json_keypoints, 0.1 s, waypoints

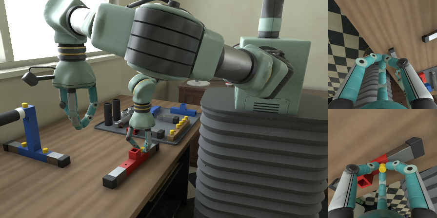R 421 83 845, -1 2 -100, -95 -31 0, 17, tips 0 -17 144, 14 9 144, -14 8 144. L 468 392 1061, 0 0 -100, 99 -14 0, 0, tips 0 5 147, 7 -5 147, -7 -5 147. Base. Camera 132 866 1280, 24 -92 -32, -96 -26 2
{"right": {"points": [421.5, 81.1, 965.0, 438.2, 88.9, 845.0, 403.0, 77.4, 845.1], "thumb": [0.0, -16.7, 143.6], "index": [14.1, 9.0, 144.0], "middle": [-13.9, 8.2, 144.0]}, "left": {"points": [467.7, 392.7, 1180.7, 477.8, 390.7, 1060.7, 458.0, 393.5, 1060.7], "thumb": [0.0, 5.4, 147.0], "index": [7.1, -4.6, 147.1], "middle": [-7.2, -4.7, 146.8]}, "base": [0.0, 0.0, 0.000]}

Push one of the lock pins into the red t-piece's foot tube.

{"right": {"points": [420.3, 78.2, 977.7, 437.0, 86.0, 857.7, 402.1, 74.6, 857.8], "thumb": [0.0, -16.2, 143.4], "index": [13.2, 8.0, 143.6], "middle": [-13.0, 7.3, 143.7]}, "left": {"points": [466.6, 392.8, 1180.6, 476.8, 390.9, 1060.6, 457.0, 393.7, 1060.5], "thumb": [0.0, 1.4, 145.1], "index": [1.8, -0.9, 143.9], "middle": [-2.2, -1.6, 143.8]}, "base": [-0.1, -0.1, 0.000]}
